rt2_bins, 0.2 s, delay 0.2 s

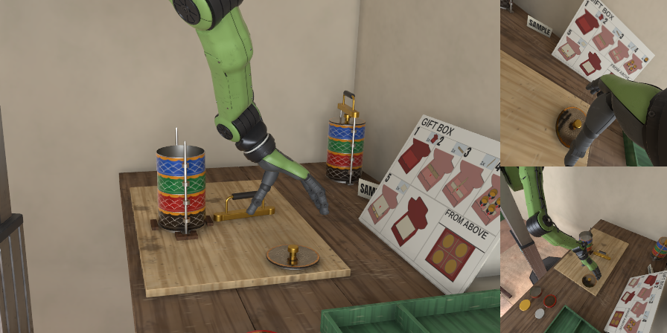R 144 -586 913, -2 -2 -100, 23 -97 2, 96, tips 13 -29 115, 23 119 118, 4 119 123, -14 118 118. Base. Camera -946 -544 1322, 96 3 -28, 4 -100 2

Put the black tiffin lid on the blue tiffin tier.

0 125 127 122 129 126 122 0 128 128 128 128 128 128 128 128 128 128 128 128 128 128 128
